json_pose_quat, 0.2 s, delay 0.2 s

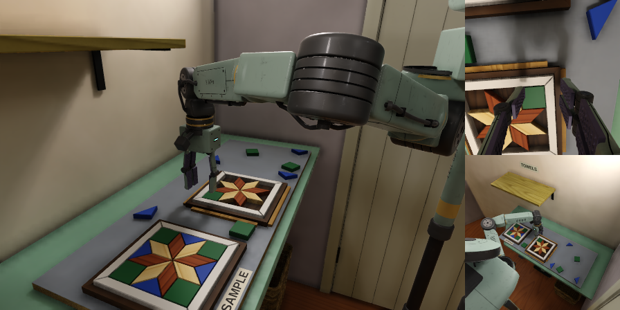R 691 97 831, -1 0 -100, 100 -8 -1, 51. Base. Camera 371 670 1164, 36 -86 -37, -92 -39 2
{"arm": {"position": [0.691, 0.097, 0.831], "rotation": [0.002, -0.734, -0.679, 0.002], "gripper": 0.051}, "base": [0.000, 0.000, 0.000]}

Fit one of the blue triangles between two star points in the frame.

{"arm": {"position": [0.746, 0.162, 0.828], "rotation": [0.000, -0.811, -0.585, -0.001], "gripper": 0.041}}
